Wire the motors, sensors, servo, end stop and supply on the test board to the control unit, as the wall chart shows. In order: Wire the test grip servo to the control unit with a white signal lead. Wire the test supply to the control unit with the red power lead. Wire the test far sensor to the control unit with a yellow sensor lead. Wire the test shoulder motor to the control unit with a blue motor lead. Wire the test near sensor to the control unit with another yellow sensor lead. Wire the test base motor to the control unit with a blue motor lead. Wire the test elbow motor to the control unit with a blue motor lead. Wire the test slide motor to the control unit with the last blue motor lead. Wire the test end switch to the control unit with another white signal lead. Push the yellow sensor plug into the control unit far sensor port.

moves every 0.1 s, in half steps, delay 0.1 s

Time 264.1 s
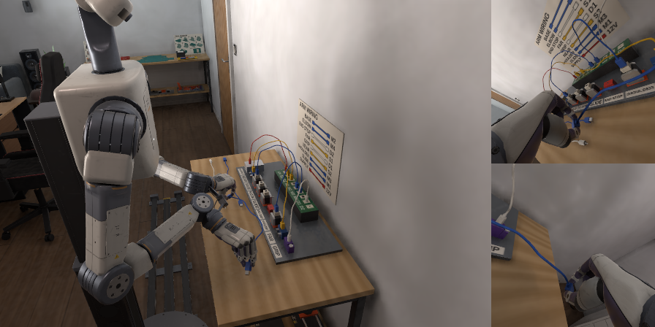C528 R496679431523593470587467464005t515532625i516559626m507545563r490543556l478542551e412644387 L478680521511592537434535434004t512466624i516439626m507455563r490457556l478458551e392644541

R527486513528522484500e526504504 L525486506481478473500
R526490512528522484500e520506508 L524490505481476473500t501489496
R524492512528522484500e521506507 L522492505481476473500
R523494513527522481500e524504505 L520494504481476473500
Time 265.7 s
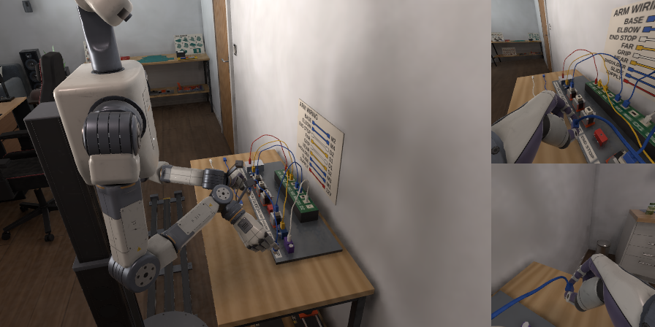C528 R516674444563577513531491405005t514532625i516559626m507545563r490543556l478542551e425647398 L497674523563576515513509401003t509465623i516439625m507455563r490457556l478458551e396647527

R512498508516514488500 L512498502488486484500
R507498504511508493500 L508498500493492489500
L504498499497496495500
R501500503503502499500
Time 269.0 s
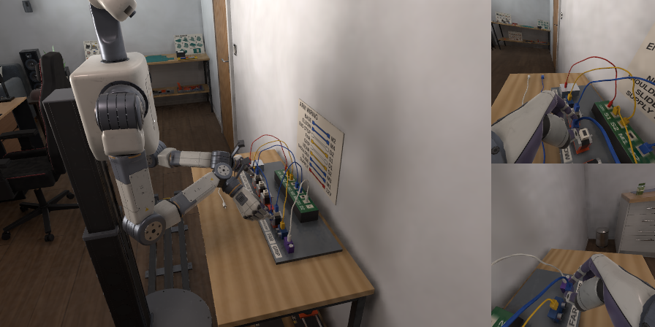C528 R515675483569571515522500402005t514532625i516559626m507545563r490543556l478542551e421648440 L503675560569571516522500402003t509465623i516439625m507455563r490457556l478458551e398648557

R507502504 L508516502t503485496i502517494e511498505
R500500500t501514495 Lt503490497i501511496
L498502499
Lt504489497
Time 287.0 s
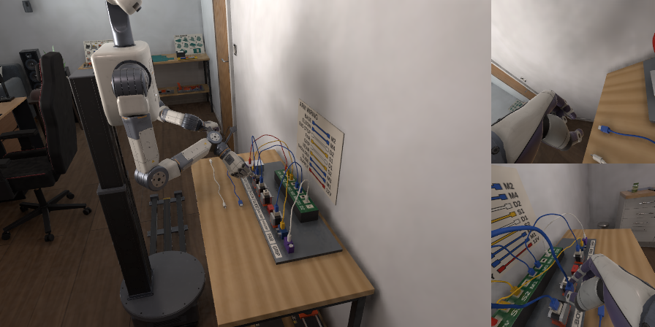C528 R501673553569571515522500402004t515533624i515560626m507545563r490543556l478542551e408648509 L454672642513594532443533425012t516472624i516434625m506456574r490460566l478461559e374636666

R509414423e505494445
R508410421e503494451
R507412423t501514496i502485495e499494462
R512412422t501513496i502486496
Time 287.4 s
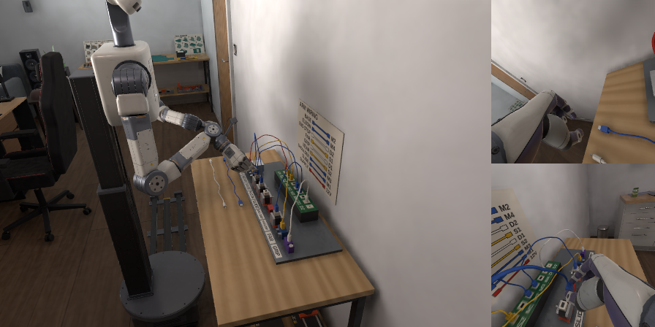C528 R503657539569571516522500403004t514533624i515560626m507545563r490543556l478542551e409647498 L454672642513594532443533425012t516472624i516434625m506456574r490460566l478461559e374636666

R521412425
R535416433
R564430457e571490493
R591448484e593488512
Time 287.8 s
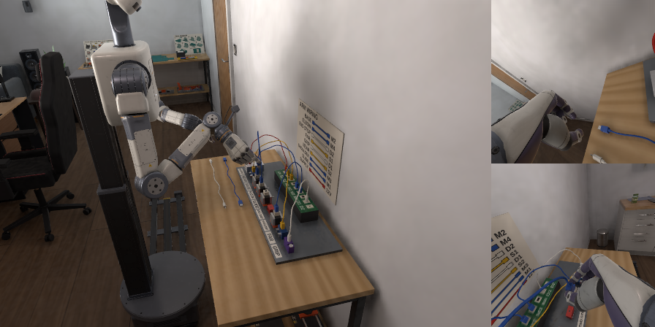C528 R507640524569571516522500403004t514533624i515560627m507545562r490543556l478542551e413645493 L454671642513594532443533425012t516472624i516434625m506456574r490460566l478461559e374635666

R610470511e599484533
R613488529t502514496i503485495e591482545
R610498538t502516495i503483494e583478549
R607504539t502519494i503480493e584472539
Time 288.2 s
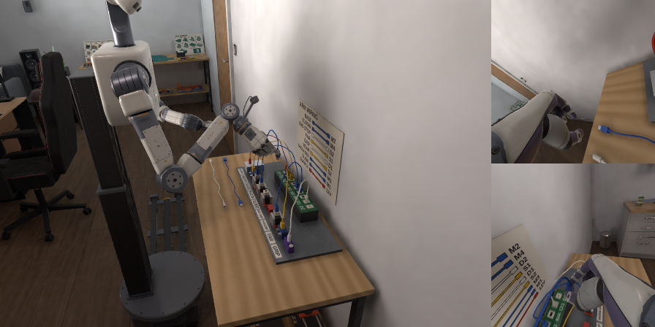C528 R527633524569571516522500402004t514533624i516560627m507545562r490543556l478542551e432642498 L454671642513594532443533425012t516472624i516434625m506456574r490460566l478461559e374636666

R601516538t503521492i503478491e573470533
R594534533t504524491i504476490e558472529
R571558526t504526490i505474489e541478509
R548576519e522486496
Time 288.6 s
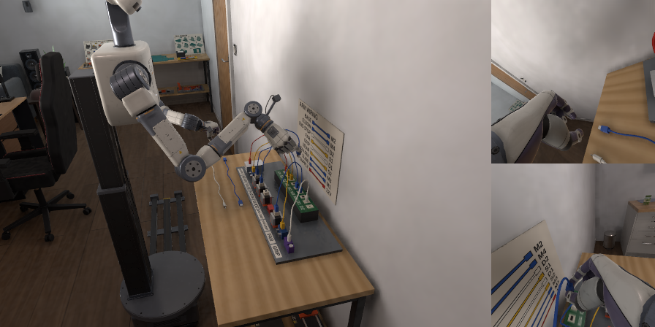C528 R547636531569571515522500402004t513534624i516559626m507545562r490543556l478542551e446636505 L454671642513594532443533425012t516472624i516434625m506456574r490460566l478461559e374636666

R522586509t506525490e500500494
R507586504e485508500
R497586501t506525491i505473488e479512500
R496584501t505522492i504476490
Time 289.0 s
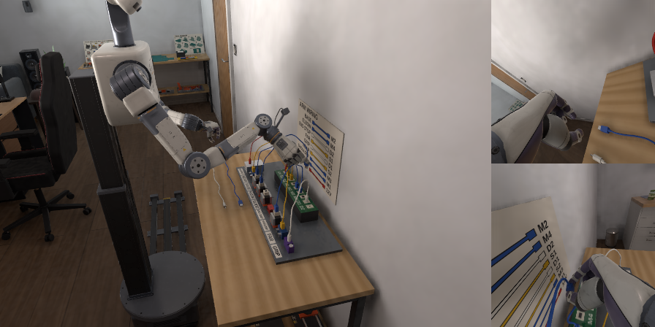C528 R554651534569571515522500402003t512534624i516559626m507545562r490543556l478542551e449635505 L454671642513594532443533425012t516472624i516434625m506456574r490460566l478461559e374636666

R496582501t504515496i503483494
R496578501t504512497i501485495
R496570499r500501500
R496564499
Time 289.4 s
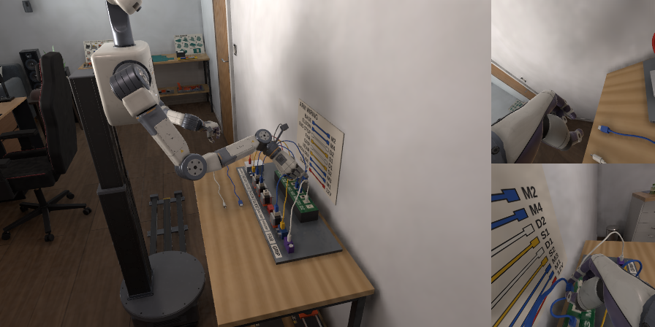C528 R553668534569571515522500402004t512533625i516559626m507545562r490543556l478542551e445637506 L454671642513594532443533425012t516472624i516434625m506456574r490460566l478461559e374635666

R496556499
R497546501
R497532501e503500499
R498518499e503500497
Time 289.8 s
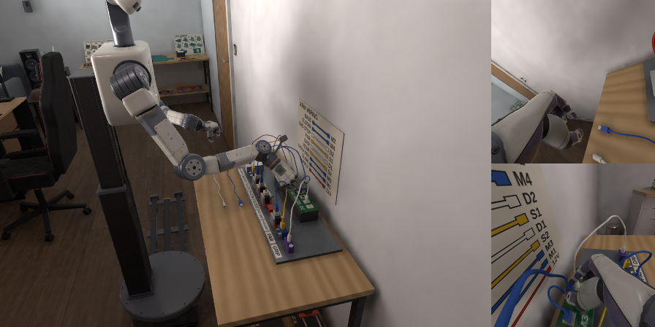C528 R553679534569571515522500402005t513532625i516559626m507545562r490543556l478542551e444638508 L454671642513594532443533425012t516472624i516434625m506456574r490460566l478461559e374635666

R499508497
hold
hold
hold
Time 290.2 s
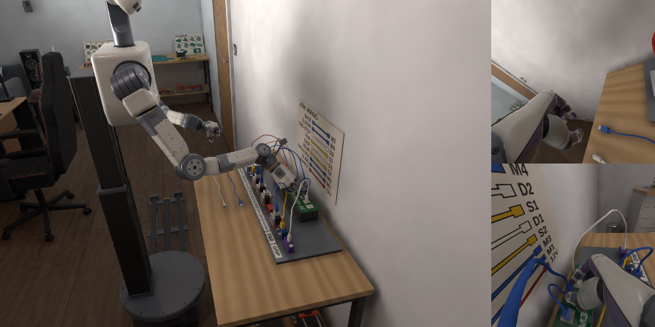C528 R553681534569571516522500402005t513532625i516559626m507545562r490543556l478542551e444638508 L454671642513594532443533425012t516472624i516434625m506456574r490460566l478461559e374636666

R500502500503506499500
R497504501504510499500
R497508501504510499500
R500508500504508499500
R500510500
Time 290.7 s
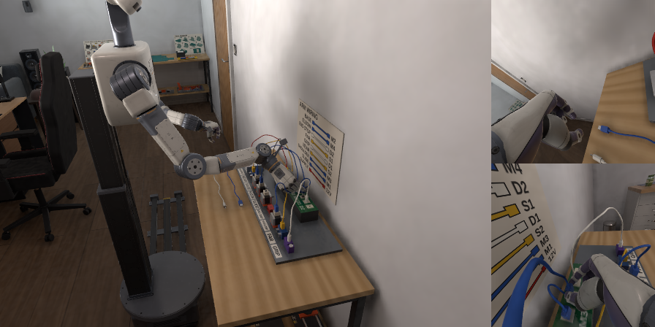C528 R552682534570570514517502402005t513532625i516559626m507545562r490543556l478542551e444638510 L454671642513594532443533425012t516472624i516434625m506456574r490460566l478461559e374636666

R500508500
R500508500
R500508500
R500508500
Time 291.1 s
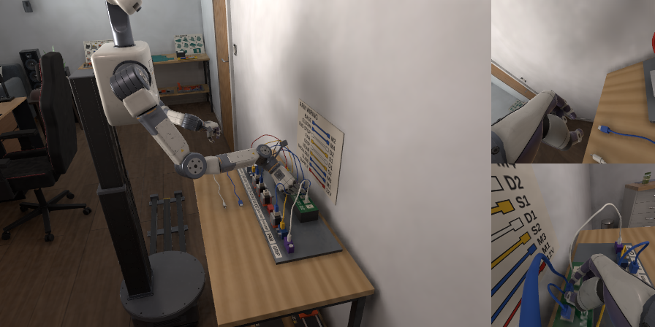C528 R552684534570570513516503401005t513532625i516559626m507545562r490543556l478542551e445638511 L454671642513594532443533425012t516472624i516434625m506456574r490460566l478461559e374636666

R500508500
hold
Rt503517495i503483494
Rt503519494i504480493
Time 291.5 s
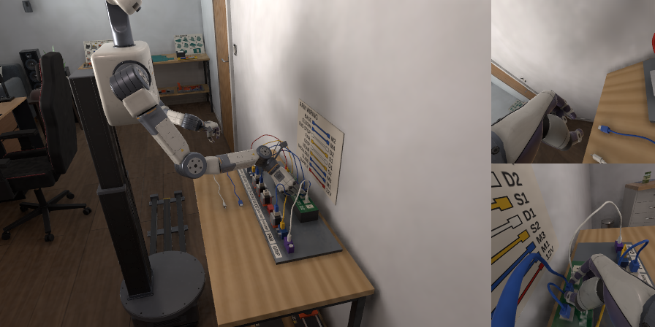C528 R552685534571570513516503401005t514532625i516559626m507545562r490543556l478542551e445638511 L454671642513594532443533425012t516472624i516434625m506456574r490460566l478461559e374636666

Rt503522493i504478492
Rt503524491i503476490
Rt503527490i501474488
Rt503528489i501473487
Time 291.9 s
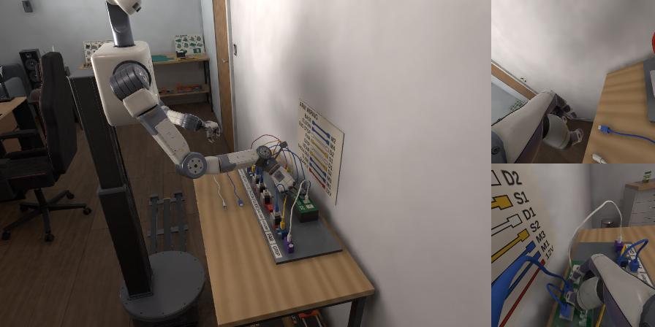C528 R552685534570570513516503401004t515532625i519558627m507545562r490543556l478542551e445638511 L454671642513594532443533425012t516472624i516434625m506456574r490460566l478461559e374636666

hold
hold
hold
hold
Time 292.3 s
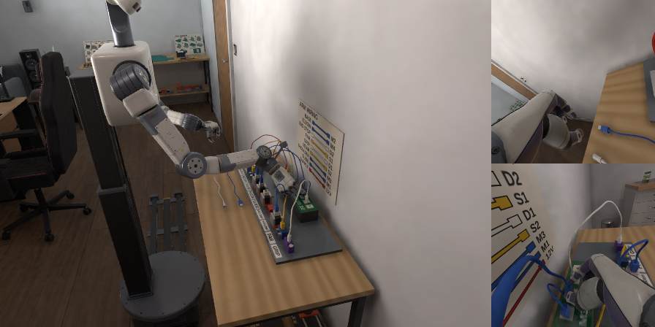C528 R552685534570570513516503401004t514532625i518558626m507545562r490543556l478542551e445638511 L454671642513594532443533425012t516472624i516434625m506456574r490460566l478461559e374636666

R500508500t505533486i504468484
R500512500t505534485i505467483
R500518500
R500520500
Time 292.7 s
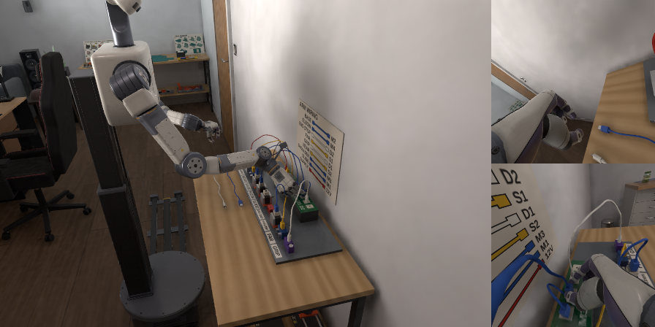C528 R552686534571569513515503401004t513532625i516557626m507545562r490543556l478542551e445638511 L454671642513594532443533425012t516472624i516434625m506456574r490460566l478461559e374636666

R498522499
R498522499
R500520500
R499518502
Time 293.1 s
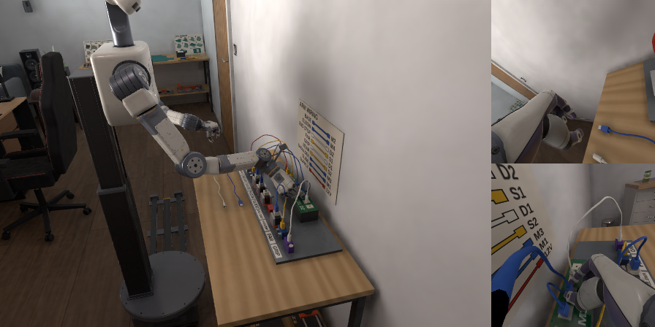C528 R552688534571569513516503401004t514533625i516558626m507545562r490543556l478542551e445638512 L454671642513594532443533425012t516472624i516434625m506456574r490460566l478461559e374636666

R497518501
hold
hold
R500506500
R502496501
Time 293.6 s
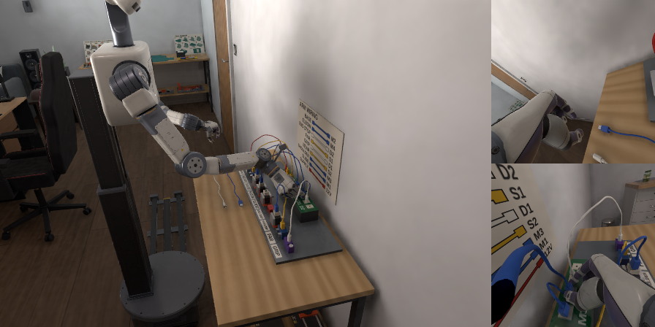C528 R552688534571569513516503401004t514533625i516558626m507545562r490543556l478542551e445638512 L454671642513594532443533425012t516472624i516434625m506456574r490460566l478461559e374636666

R502496501
hold
Rt504527490i505473488
Rt503519494i503481493r500500499
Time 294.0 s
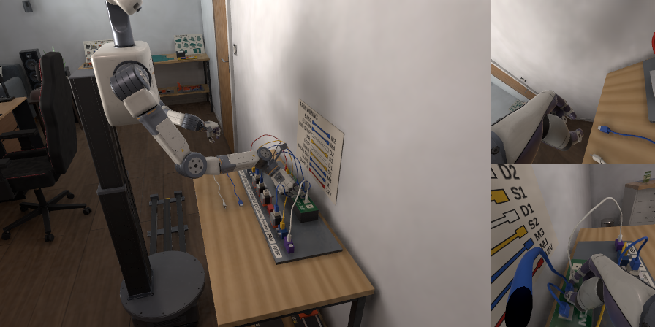C528 R552687534570570513515503401004t513533625i516558626m507545562r490543556l478542551e445638512 L454671642513594532443533425012t516472624i516434625m506456574r490460566l478461559e374636666

Rt503518494i503482493
Rt503516495i503484494m500500501r500500501l500500501
Rt502508498i501493497m500500502r500500503l500500503
Rt502499499i500504499m500499506r500498507l501499505
R500498500t502496500i499507499m499498510l501496506
Rt502495499i499507499m499499508l501498506
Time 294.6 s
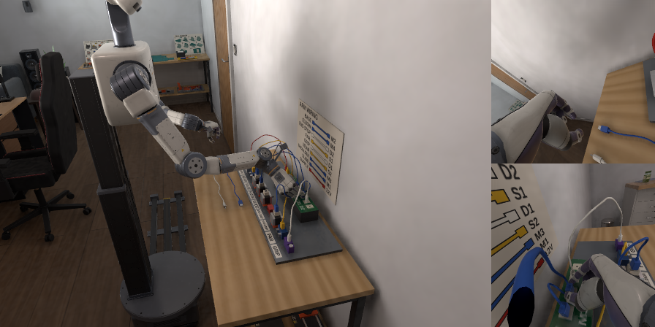C528 R552687534570570513516503401006t513532625i516560626m507545565r490542559l478542553e445638512 L454671642513594532443533425012t516472624i516434625m506456574r490460566l478461559e374636666

Rm500500505r500500502
Rt501496500i500502500m500500502r500500502l500500502
Rr500500502
R494498500
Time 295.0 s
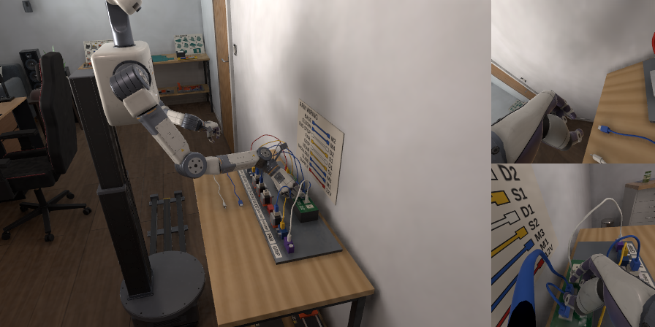C528 R552687534570570513516503401012t515528624i515566625m506544574r490541564l479539559e445638512 L454671642513594532443533425012t516472624i516434625m506456574r490460566l478461559e374636666

R484494499r500499501
R475486499500498500500r500499501 L502502501501502503500
R471476499497496501500r500499501 L502504501503504503500
R461456503496492501500t500501500e471510466 L501506503503504505500
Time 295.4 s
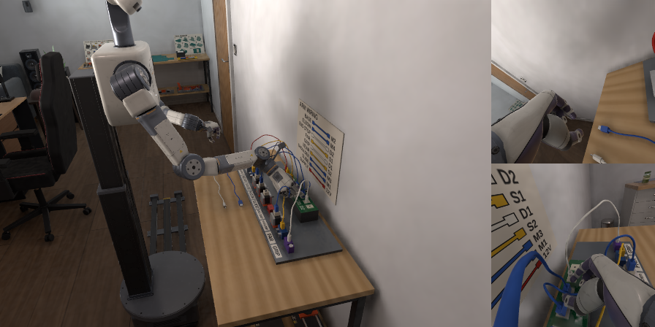C528 R550686534570570514516503401014t516526624i515566625m506543574r490540565l478539559e442639510 L454672642512594532443533425012t516472624i516434625m506456574r490460566l478461559e374636666

R446434511496490501500e462512461 L503508503505504506500
R433418519e458514466 L503510503504506508500
R428412528498496499500t499501500 L504512501506508508500
R429412532 L503512503506508508500
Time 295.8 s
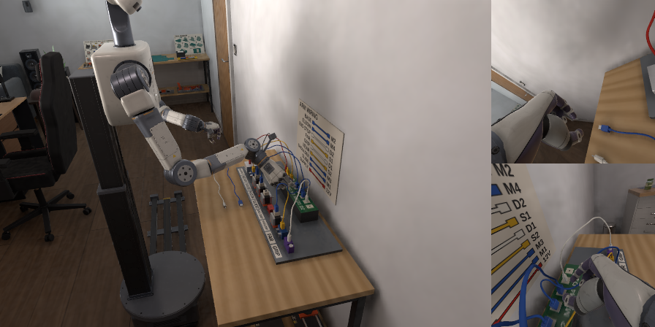C528 R540674535569571516521501402013t516527624i515566625m506543574r490540566l478539559e435642503 L455673642510593534439533428012t516472624i516434625m506456574r490460566l478461559e375635667

R428412536 L505512504508510509500
R428414536e478508510 L505514506507510511500
R429414534e487506515 L505512504507508511500
R427416532497496503500e491504514 L505512504505508510500
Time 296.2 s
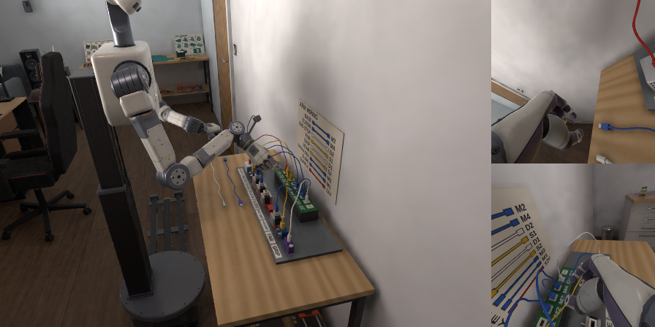C528 R525656542569571516522500402012t515527624i515566625m506543574r490540566l478539559e429644503 L455676643506592538432532434012t516472624i516434625m506456574r490460566l478461559e377635668

R423420524492492506500e493502510 L506512502506508508500
R425438512484486510500e495500496 L505514504508510509500
R435464493477482514500e495498475 L505512504507510511500
R448486480472478516500e486500471 L505512504507508511500
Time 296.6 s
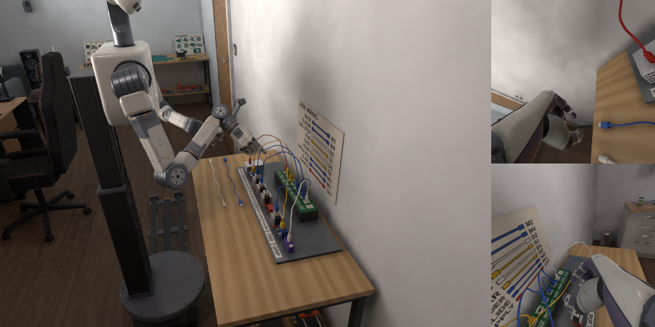C528 R510641546566574516527496404012t515527624i515566625m506543574r490540566l478539559e427645504 L456678644503591542427530439012t516472624i516434625m506456574r490460566l478461559e378635668

R456500474471478518500e467506479 L505512504506508508500
R460506473471478518500e450510491 L506514502506508508500
R465510477471476518500e444510497 L503514505505508510500
R470514482472476516500e454506492 L503512503507508511500
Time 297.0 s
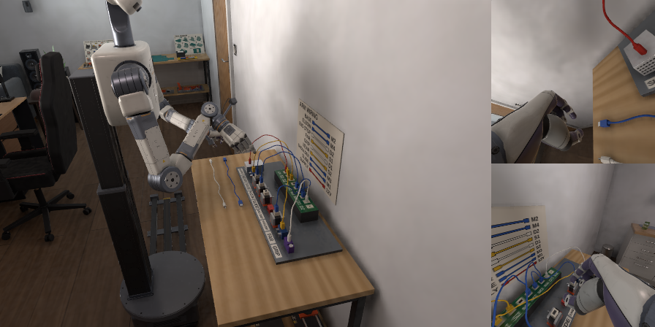C528 R500640541554583510542482411012t515527624i515566625m506543574r490540566l478539559e421645500 L457681645499589546421528445012t516472624i516434625m506456574r490460566l478461559e380634669

R476520488472476516500e471502487 L505512504507510511500
R485526495472478516500e475502494 L507512504508510509500
R491532501472478516500e482502497 L505514504506508508500
R494536506472476516500e484502499 L503514503505508510500
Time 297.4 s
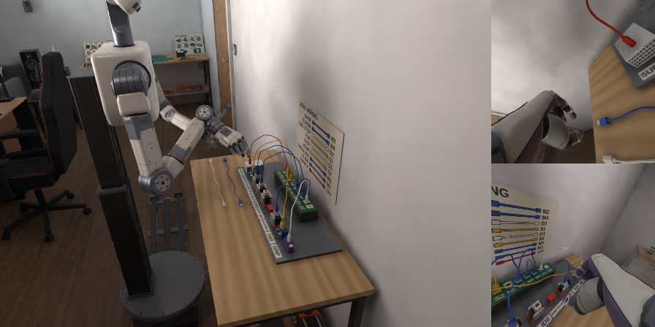C528 R494644539543590500559472424012t515527624i515566625m506543574r490540566l478539559e414646498 L458683646496586551416525451012t516472624i516434625m506456574r490460566l478461559e382634669

R494536506472476516500e480502502 L503514503505508510500
R494538506472476516500e488500498 L505512504507510511500
R495538509472476516500 L505512504508510509500
R497538510472476516500 L505512504508510509500
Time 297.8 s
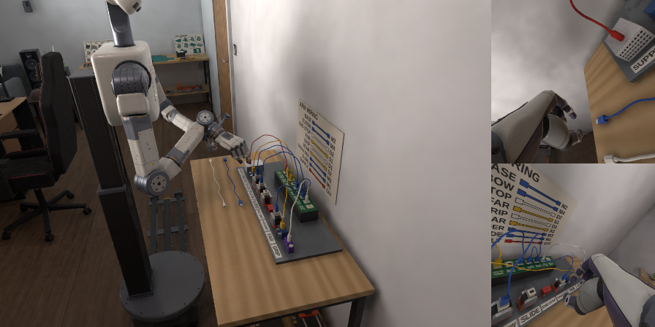C528 R493651539534594489574466441012t515527624i515566625m506543574r490540566l478539559e411647498 L459685647494584554412521457012t516472624i516434625m506456574r490460566l478461559e383634669

R498538508472476516500 L505514504505508510500
R496538507472476516500 L505514504505508510500
R493540508472476516500 L505514504505508510500
R493538508472476516500 L503512503508508509500
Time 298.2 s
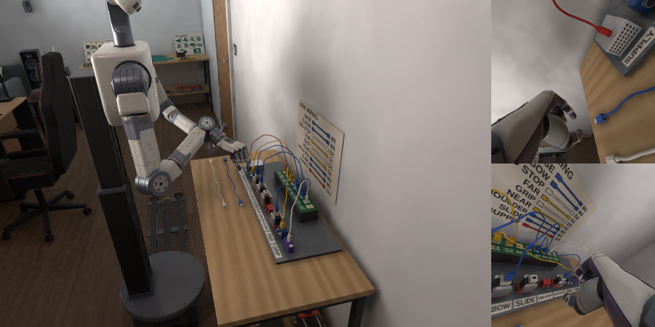C528 R492659540526593475586466461012t515527624i515566625m506543574r490540566l478539559e413646495 L460688648491581559408517464012t516472624i516434625m506456574r490460566l478461559e385634670

R495538509472476516500 L503512503508510509500
R495540509472476516500 L503514503508510509500
R495540509474476517500 L505512504505508510500
R493540508474476517500 L505512504505508510500
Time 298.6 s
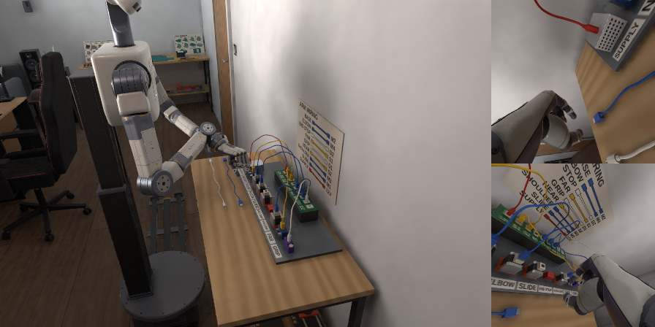C528 R490667541521589460594470483012t515527624i515566625m506543574r490540566l478539559e415645494 L460690649490577563405513470012t516472624i516434625m506456574r490460566l478461559e386633670

R493540508472476516500e519496493 L505512504506508508500
R493540508472476516500 L504512501506508508500
R496540507472476516500 L504510501504506508500
R495542509472476516500 L503510503504506508500
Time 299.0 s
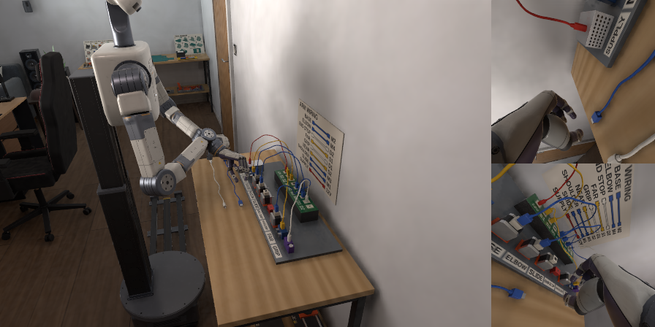C528 R489674543519582447598480503012t515527624i515566625m506543574r490540566l478539559e418645493 L461693649489573567403508476012t516472624i516434625m506456574r490460566l478461559e388633669

R493546510472476516500 L501508503505506506500
R491558516476480516500 L502506501
R492572520484486512500 L502504501501504503500
R493572521489490507500 L502504501501502503500
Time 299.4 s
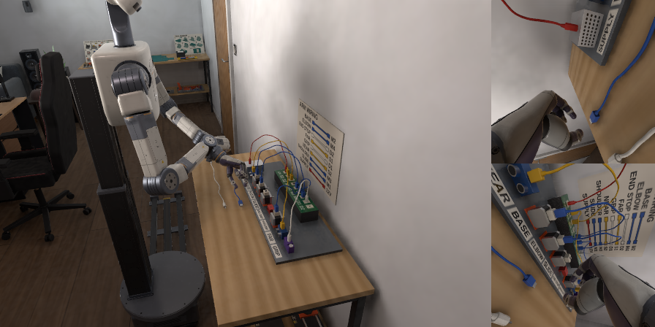C528 R488684544520573435597493521012t515527624i515566625m506543574r490540566l478539559e421645494 L462694650489571569402504480012t516472624i516434625m506456574r490460566l478461559e389633669

R495554517 L501502503501502503500
R497530510 L500502500
R499512504
hold
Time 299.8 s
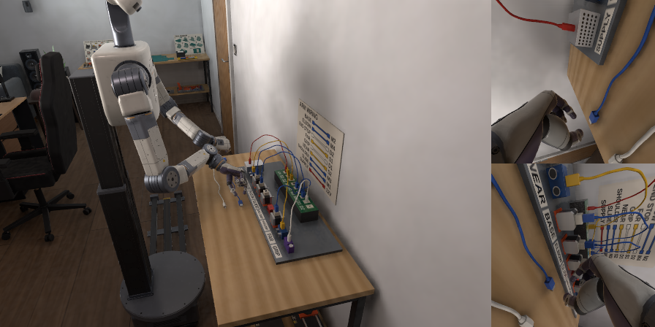C528 R487695547520570432597497526012t515527624i515566625m506543574r490540566l478539559e420646499 L462695650489571570402503481012t516472624i516434625m506456574r490460566l478461559e389633669

hold
R499514504500502500500 L508514496500502500500
R500528508500504500500t500505499i500496499m500500499r500500499l500500499e505500516 L513528493500504500500
R500538508500506500500t500499500i500501500m500501500r500500501l501500500 L513536493500504500500
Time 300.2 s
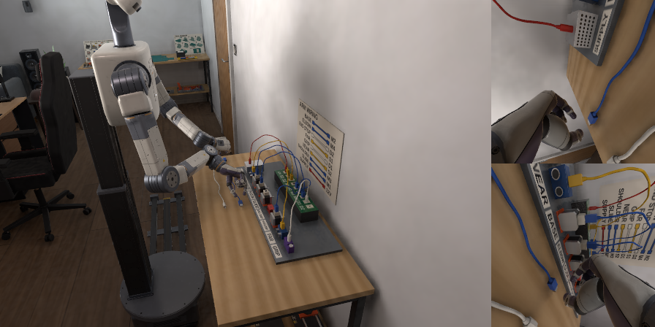C528 R486697548520571432597497525012t515528624i515566625m506543574r490540566l478539559e420646499 L463696650489571570402503482012t516472624i516434625m506456574r490460566l478461559e389634669

R501538504t500504499i500497499m500500499r500501500 L508536496500504500500
R499536504t501507499i501493499m500500497r500501498l500501498 L505534497
R500530500500502500500t501510498i501490498r500500497l500500497 L500532500500502500500e507504492
R500524500m500500497r500500497l501500497 L500526500e508502496
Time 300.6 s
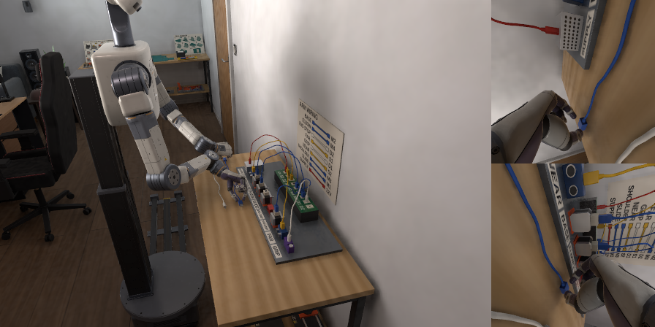C528 R487704549518571431597497523003t515534623i516560624m506544572r490541564l479540558e421646503 L464704649491570571401503484012t516472624i516434625m506456574r490460566l478461559e391635666

R500518500t500493502i499507502m500500502r500500502l500500502 L500518500
Rt502492502i499508502r500500502l500500502
R501510496t504492501i499507501
Rt502496500i499503500m500500502r500500501l500500501 Lt501500500
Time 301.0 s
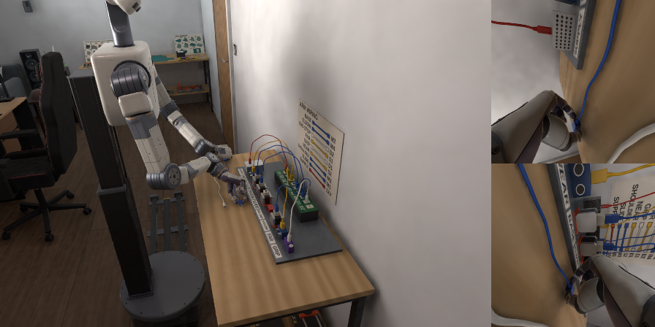C528 R487706549518571431597497522010t513529624i515565626m506544573r490540565l479539559e421646505 L464706649491570570401503484012t514472624i516434625m506456574r490460566l478461559e392636665

Ri500501500
Rt503497501 Lt502499500
Rt502503501i501495500 Lt502495500i500505500
Ri501494500 Lt501495500
Rt502504500i501493499 Lt501495500i500505500
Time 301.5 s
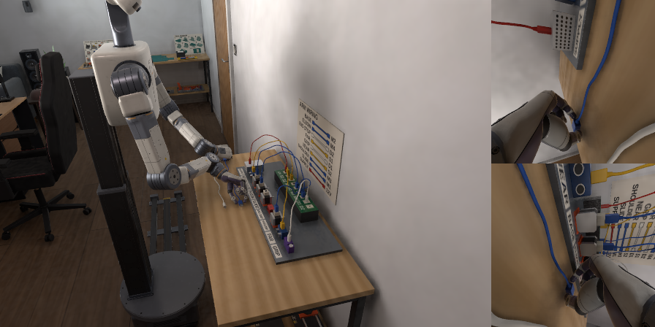C528 R487706549518571431597497522012t513528624i515567626m507543574r490540566l479539559e421646505 L464706649491570570401503484011t514472624i516435626m506456574r490460566l478461559e392636665

Rt502506500i501493500 Lt501495500i500506500
Rt502506500i501493500 Lt501497500
Rt502506500i501493500 Lt502494498i501506498
Rt502506498i501492497m500500499 Lt503485495i503514494m500500497r500500498l501499498
